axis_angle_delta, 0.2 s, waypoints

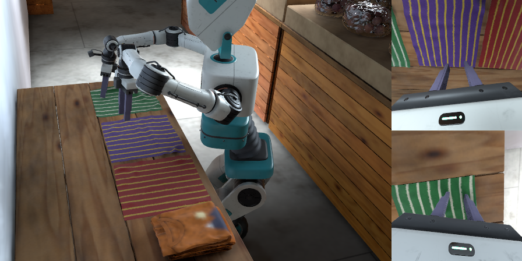R 631 -300 819, 18 2 -98, 11 -99 0, 46. L 441 110 950, 6 5 -100, -54 84 1, 46. Base. Camera 99 1638 1864, 3 -85 -53, -100 -7 6

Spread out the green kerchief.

right position: 0.0 0.0 -0.2
left position: 0.0 0.0 0.0
